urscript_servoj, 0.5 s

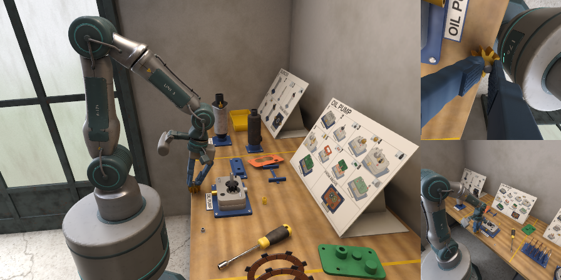R joints 7 1 138 0 55 -91, 291 -33 44, -24 3 -97, -97 10 24, 11. Torso joints 32. Base. Camera 236 -830 569, 15 90 -42, 98 -20 -7
servoj([0.1259, 0.0159, 2.4119, 0.0011, 0.9520, -1.5913])
rq_move(223)
set_torso([0.032])
set_base([0.000, 0.000, 0.0000])

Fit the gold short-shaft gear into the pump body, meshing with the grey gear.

servoj([0.1376, -0.0065, 2.3827, -0.0044, 1.0007, -1.5995])
rq_move(255)
set_base([0.000, 0.000, -0.0001])
